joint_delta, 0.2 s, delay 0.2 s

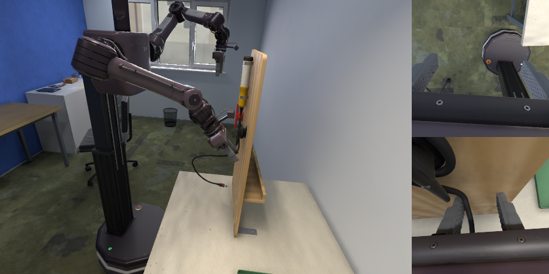R joints 102 57 -123 100 -30 -20 118, 636 -270 357, 66 8 -74, 12 -99 0, 42. L joints -22 139 27 103 -73 42 131, 464 326 562, 0 0 -100, 0 -100 0, 110. Torso joints 943. Base. Camera 652 -982 760, -16 89 -43, 98 21 6

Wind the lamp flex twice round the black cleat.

R511494482500508503508548 L500499500501500499501500 B500500500
